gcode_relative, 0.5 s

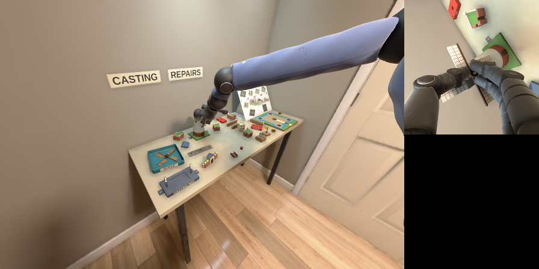R 899 -40 176, 78 14 -61, -62 26 -74, 3, tips 0 -14 176, 15 6 176, -15 17 179. Base. Head -1 31. Camera 146 -6 509, 85 -1 -53, -1 -100 0

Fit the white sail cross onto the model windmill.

G91 G1 X-20.5 Y-18.7 Z-2.1 A-0.5 B1.0 C0.1 S37.6
M100 (thumb) 0.0 -13.8 1.0
M100 (index) 0.0 22.3 1.6
M100 (middle) 0.0 10.6 0.0
